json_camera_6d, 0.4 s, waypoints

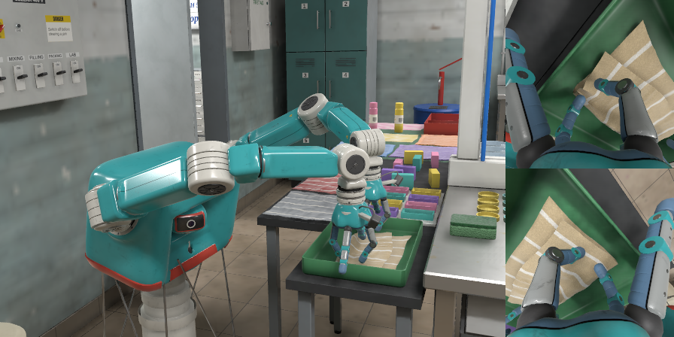R 219 192 1188, 8 97 22, -91 -2 40, 22, tips 0 -18 123, 93 0 111, 0 18 123, -96 0 108. L 297 146 1381, 8 97 22, 91 2 -41, 22, tips 0 18 123, 96 0 109, 0 -18 123, -96 0 109. Base. Camera 509, -3 -97 -24
{"right": {"position": [0.219, 0.192, 1.188], "rotation": [-0.396, 0.238, -0.887, -0.915, -0.018, 0.403], "gripper": 0.022, "thumb": [0.000, -0.018, 0.123], "index": [0.093, 0.000, 0.111], "middle": [0.000, 0.018, 0.123], "ring": [-0.096, 0.000, 0.108]}, "left": {"position": [0.297, 0.146, 1.381], "rotation": [0.406, -0.237, 0.883, 0.910, 0.018, -0.414], "gripper": 0.022, "thumb": [0.000, 0.018, 0.123], "index": [0.096, 0.000, 0.109], "middle": [0.000, -0.018, 0.123], "ring": [-0.096, 0.000, 0.109]}, "base": [0.000, 0.000, 0.000]}

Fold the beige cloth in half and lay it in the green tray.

{"right": {"position": [0.236, 0.193, 1.183], "rotation": [-0.395, 0.237, -0.887, -0.915, -0.017, 0.403], "gripper": 0.022, "thumb": [0.000, -0.018, 0.123], "index": [0.096, 0.000, 0.108], "middle": [0.000, 0.018, 0.123], "ring": [-0.096, 0.000, 0.108]}, "left": {"position": [0.307, 0.146, 1.374], "rotation": [0.406, -0.237, 0.883, 0.910, 0.016, -0.414], "gripper": 0.022, "thumb": [0.000, 0.017, 0.123], "index": [0.095, 0.000, 0.109], "middle": [0.000, -0.018, 0.123], "ring": [-0.095, 0.000, 0.109]}, "base": [0.000, 0.000, 0.000]}
